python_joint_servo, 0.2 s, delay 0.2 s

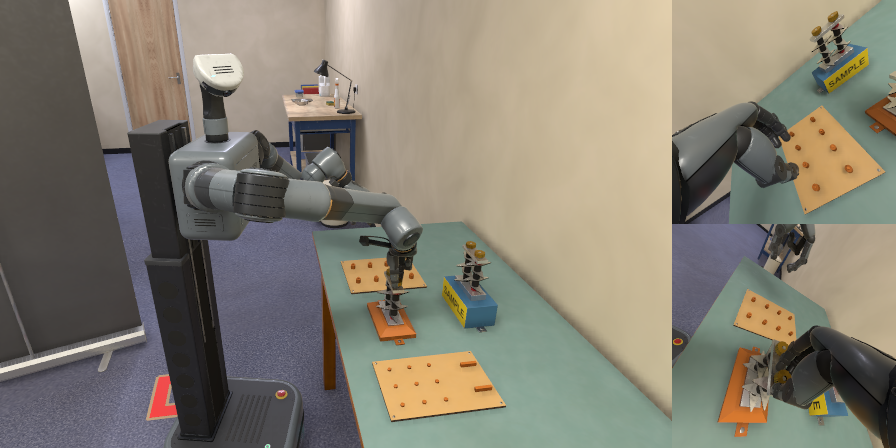R joints 90 72 -96 106 128 -43 -50, 547 -145 157, 0 -1 -100, 13 99 -1, 19, tips 16 27 123, 25 61 125, 6 65 125, -13 41 58. L joints 24 44 -39 144 18 -113 75, 446 137 204, 0 -1 -100, -97 -25 0, 35, tips 17 -21 124, 26 -72 124, 6 -73 124, -13 -40 67. Torso joints 666. Base. Camera 477 -1142 754, -8 91 -40, 100 9 0
right.servo_j([1.567, 1.262, -1.684, 1.855, 2.235, -0.745, -0.875])
right.gripper.move(0.019)
right.move_thumb(0.016, 0.027, 0.123)
right.move_index(0.025, 0.061, 0.125)
right.move_middle(0.006, 0.065, 0.125)
right.move_ring(-0.013, 0.041, 0.058)
left.servo_j([0.425, 0.762, -0.688, 2.512, 0.309, -1.965, 1.303])
left.gripper.move(0.035)
left.move_thumb(0.017, -0.021, 0.124)
left.move_index(0.026, -0.072, 0.124)
left.move_middle(0.006, -0.073, 0.124)
left.move_ring(-0.013, -0.040, 0.067)
torso.move(0.666)
base.move(0.000, 0.000, 0.000)

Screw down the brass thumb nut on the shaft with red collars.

right.servo_j([1.829, 1.310, -2.085, 2.092, 1.663, -0.350, 0.062])
right.gripper.move(0.004)
right.move_thumb(0.018, 0.040, 0.120)
right.move_index(0.024, 0.055, 0.122)
right.move_middle(0.006, 0.057, 0.122)
right.move_ring(-0.013, 0.042, 0.057)
left.servo_j([0.426, 0.761, -0.691, 2.511, 0.306, -1.965, 1.304])
left.move_thumb(0.017, -0.021, 0.123)
base.move(0.000, 0.000, -0.001)
